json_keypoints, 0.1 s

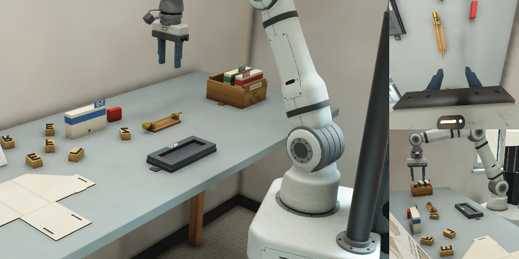R 557 -251 176, 0 0 -100, 94 -34 0, 54. Camera -70 1293 643, 30 -87 -38, -94 -34 4
{"arm": {"points": [557.7, -250.1, 296.4, 522.5, -237.9, 176.5, 592.0, -263.3, 176.3]}}

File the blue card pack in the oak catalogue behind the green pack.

{"arm": {"points": [586.0, -205.3, 290.2, 551.0, -192.7, 170.3, 620.4, -218.4, 170.1]}}
